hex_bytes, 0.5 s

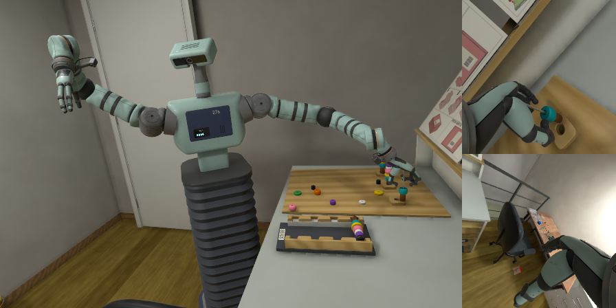R -482 52 864, 0 100 0, 19 0 -98, 81, tips 13 -10 103, 18 89 104, 3 90 105. L 565 486 955, 0 100 1, -94 0 33, 22, tips 13 -15 90, 13 -63 92, 6 -37 61. Base. Camera 565, -4 29 96, 99 13 0

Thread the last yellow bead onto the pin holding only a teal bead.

8008008008008008000008008008008008008008008008007D87F7694800800800B97800800800800800800800800800800800800
